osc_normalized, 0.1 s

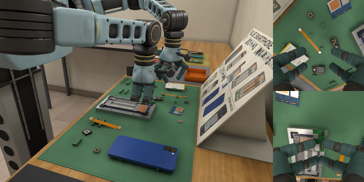R 469 -25 50, 0 0 -100, 9 -100 0, 10, tips 19 -12 109, 19 14 109, -19 7 108, -19 -6 108. L 519 154 69, -1 1 -100, -61 -79 0, 44, tips 19 30 114, 19 -30 114, -19 -30 114, -19 30 114. Base. Camera 619 -554 349, -28 86 -42, 95 32 2

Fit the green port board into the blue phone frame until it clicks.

[-0.098, 0.002, -0.002, 0.005, 0.002, 0.251, 1.00, 0.000, 0.000, 0.000, 0.000, 0.000, 0.000, 0.000, 0.000, 0.000, 0.000, 0.000, 0.000, 0.000, 0.000, 0.000, 0.000, 0.000, 0.000, 0.20, 0.000, 0.000, 0.000, 0.000, 0.000, 0.000, 0.000, 0.000, 0.000, 0.000, 0.000, 0.000, 0.000, 0.000, 0.000]
